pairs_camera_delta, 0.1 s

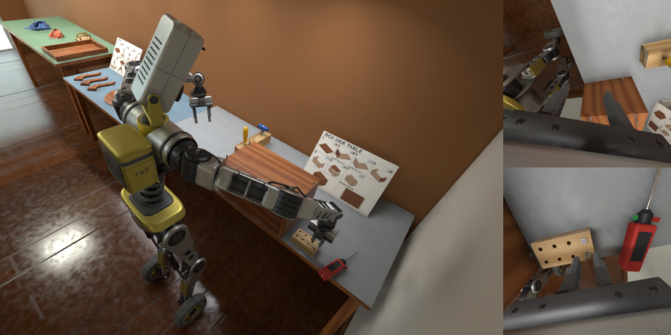R 281 321 1116, -9 74 67, 76 48 -43, 23. L -257 -250 1371, 4 92 39, 93 -17 32, 60. Base. Camera 1780, 9 -74 -66

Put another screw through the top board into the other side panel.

R: position x=-1 y=+6 z=+5 | L: position x=+0 y=+0 z=+0 | base forward=+0 left=+0 turn_left=+0.0
